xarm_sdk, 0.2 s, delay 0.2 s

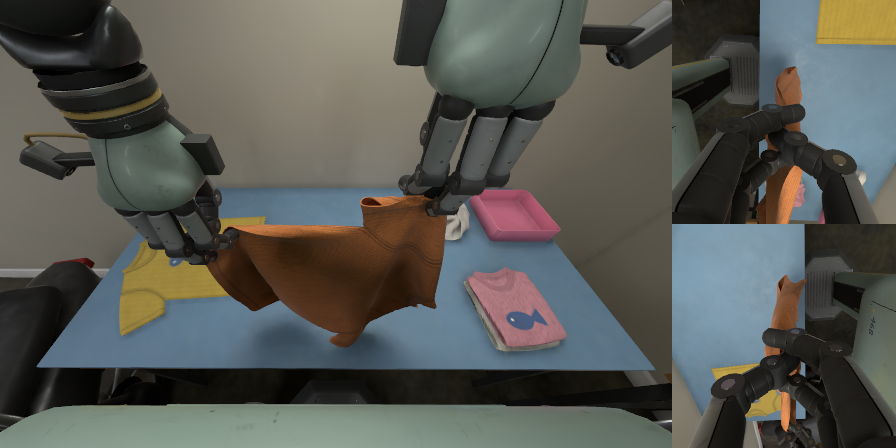R 302 -93 462, 0 1 -100, -100 -1 0, 0, tips 0 5 139, 23 -8 140, 0 17 150, -23 -9 140. L 300 155 382, 1 0 -100, 100 0 1, 0, tips 0 -5 140, 23 8 140, 0 -17 150, -23 7 141. Base. Head 0 49. Camera 131 1 603, 66 0 -75, 0 -100 0
right.set_servo_cartesian([301.8, -93.0, 462.4, 179.8, 0.3, -89.7])
right.set_gripper_position(0)
right.move_thumb(0.0, 5.0, 139.2)
right.move_index(23.0, -8.5, 139.7)
right.move_middle(0.0, 17.3, 149.6)
right.move_ring(-23.0, -9.0, 140.0)
left.set_servo_cartesian([299.6, 155.0, 382.5, 179.6, 0.2, 90.1])
left.set_gripper_position(0)
left.move_thumb(0.0, -4.9, 139.5)
left.move_index(23.0, 8.3, 140.4)
left.move_middle(0.0, -16.7, 149.7)
left.move_ring(-23.0, 7.3, 141.2)
base.move(0.0, 0.0, 0.0)
head.move(0.1, 48.7)

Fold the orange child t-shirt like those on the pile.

right.set_servo_cartesian([302.4, -92.4, 462.3, 179.8, 0.4, -89.7])
right.move_thumb(0.0, 18.4, 129.4)
right.move_index(23.0, -8.8, 139.5)
right.move_middle(0.0, -9.7, 138.5)
right.move_ring(-23.0, -9.2, 139.8)
left.set_servo_cartesian([299.7, 154.7, 382.6, 179.6, 0.2, 90.2])
left.move_thumb(0.0, -18.7, 129.5)
left.move_index(23.0, 7.5, 140.5)
left.move_middle(0.0, 9.9, 138.9)
left.move_ring(-23.0, 8.9, 140.2)
base.move(-0.1, 0.0, 0.0)
head.move(0.3, 48.7)
